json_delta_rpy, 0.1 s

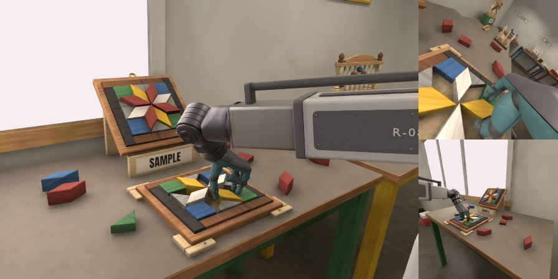R 563 211 889, 2 -1 -100, 18 -98 1, 47, tips 15 13 122, 24 75 124, 7 75 123, -8 29 67, -17 31 59. Base. Camera -59 554 1281, 86 -39 -34, -40 -92 5

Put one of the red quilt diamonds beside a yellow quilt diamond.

{"arm": {"position": {"x": 0.2, "y": -2.5, "z": 7.7}, "rotation": {"roll": 0.0, "pitch": 0.0, "yaw": -0.3}, "grip": 0.70, "thumb": {"thumb_x": 0.0, "thumb_y": -1.4, "thumb_z": -0.4}, "index": {"index_x": 0.0, "index_y": 2.0, "index_z": -0.1}, "little": {"little_x": 0.3, "little_y": -0.3, "little_z": 1.9}}}
